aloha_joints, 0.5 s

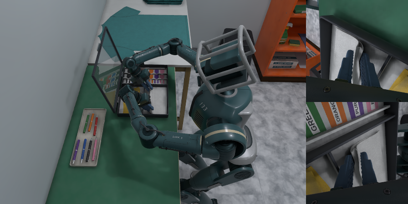R joints 75 59 -80 91 110 -111 -51, 371 -311 31, -56 15 -81, -82 0 57, 15. L joints 82 -9 -89 60 117 -91 -19, 362 -147 34, -55 -17 -82, 83 0 -56, 15. Torso joints 263. Base. Camera 315 786 1148, 2 -66 -75, -100 -3 0
[1.432, -0.155, -1.552, 1.046, 2.049, -1.580, -0.323, 0.13, 1.317, 1.024, -1.402, 1.585, 1.914, -1.938, -0.887, 0.13, 0.263, 0.000, 0.000, 0.000]

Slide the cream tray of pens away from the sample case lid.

[1.564, -0.099, -1.525, 1.088, 2.016, -1.585, -0.255, 0.16, 1.555, 1.066, -1.505, 1.618, 1.937, -1.896, -0.920, 0.27, 0.264, 0.000, 0.000, 0.000]
